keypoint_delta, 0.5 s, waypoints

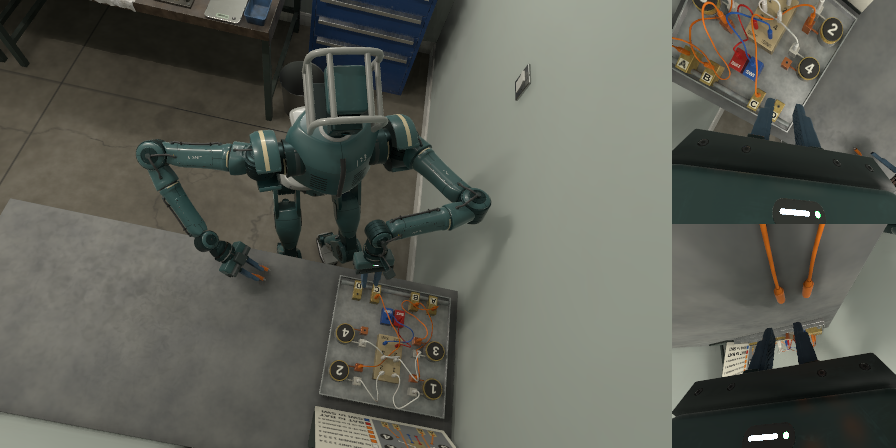R -101 1362 417, 76 59 -29, 36 1 93, 27. L 251 1190 349, 6 92 -39, -99 0 -16, 27. Base. Camera 2203, 11 91 41, 99 -12 0

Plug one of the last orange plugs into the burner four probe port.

R500547509497497492501496491 L500500500 B500500500
